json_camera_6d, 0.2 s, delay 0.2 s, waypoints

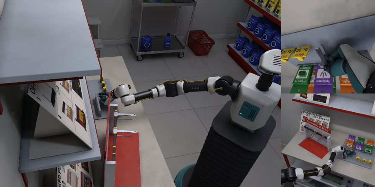R -273 12 1746, -84 -30 45, -8 90 44, 0, tips 15 38 124, 17 52 125, 6 43 71, -10 40 63, -21 39 57. Base. Camera 1226, 10 -76 -65
{"arm": {"position": [-0.273, 0.012, 1.746], "rotation": [0.537, -0.330, 0.776, -0.083, 0.895, 0.438], "gripper": 0.000, "thumb": [0.015, 0.038, 0.124], "index": [0.017, 0.052, 0.125], "middle": [0.006, 0.043, 0.071], "ring": [-0.010, 0.040, 0.063], "little": [-0.021, 0.039, 0.057]}, "base": [0.000, 0.000, 0.000]}

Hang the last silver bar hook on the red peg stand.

{"arm": {"position": [-0.270, -0.004, 1.732], "rotation": [0.537, -0.329, 0.776, -0.083, 0.895, 0.437], "gripper": 0.000, "thumb": [0.016, 0.049, 0.120], "index": [0.018, 0.041, 0.121], "middle": [0.006, 0.043, 0.066], "ring": [-0.010, 0.041, 0.058], "little": [-0.021, 0.040, 0.053]}, "base": [0.000, 0.000, 0.000]}
